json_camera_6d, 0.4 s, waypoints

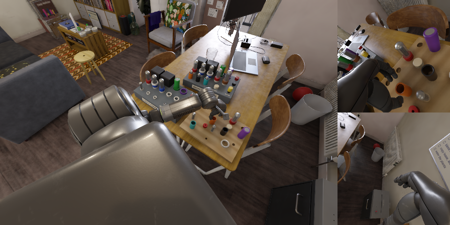R 597 40 113, 0 58 81, 85 -44 31, 96, tips 15 -12 123, 21 106 124, 4 106 125, -13 107 122, -28 104 102. L 258 19 747, 0 58 81, -85 43 -31, 42, tips 15 -19 124, 24 -75 125, 6 -75 125, -10 -40 66, -21 -39 60. Base. Head 58 54. Camera 1453, 0 -58 -81
{"right": {"position": [0.597, 0.040, 0.113], "rotation": [-0.533, -0.688, 0.493, 0.846, -0.436, 0.307], "gripper": 0.096, "thumb": [0.015, -0.012, 0.123], "index": [0.021, 0.106, 0.124], "middle": [0.004, 0.106, 0.125], "ring": [-0.013, 0.107, 0.122], "little": [-0.028, 0.104, 0.102]}, "left": {"position": [0.258, 0.019, 0.747], "rotation": [0.532, 0.689, -0.492, -0.847, 0.434, -0.308], "gripper": 0.042, "thumb": [0.015, -0.019, 0.124], "index": [0.024, -0.075, 0.125], "middle": [0.006, -0.075, 0.125], "ring": [-0.010, -0.040, 0.066], "little": [-0.021, -0.039, 0.060]}, "base": [0.000, 0.000, 0.000], "head": [1.008, 0.950]}

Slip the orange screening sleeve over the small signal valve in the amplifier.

{"right": {"position": [0.597, 0.040, 0.113], "rotation": [-0.533, -0.688, 0.493, 0.846, -0.436, 0.307], "gripper": 0.096, "thumb": [0.015, -0.012, 0.123], "index": [0.021, 0.106, 0.124], "middle": [0.004, 0.106, 0.125], "ring": [-0.013, 0.107, 0.122], "little": [-0.028, 0.104, 0.102]}, "left": {"position": [0.258, 0.031, 0.765], "rotation": [0.532, 0.689, -0.492, -0.847, 0.434, -0.308], "gripper": 0.042, "thumb": [0.015, -0.020, 0.124], "index": [0.024, -0.074, 0.125], "middle": [0.006, -0.074, 0.126], "ring": [-0.010, -0.040, 0.066], "little": [-0.021, -0.039, 0.059]}, "base": [0.000, 0.000, 0.000], "head": [1.008, 0.950]}
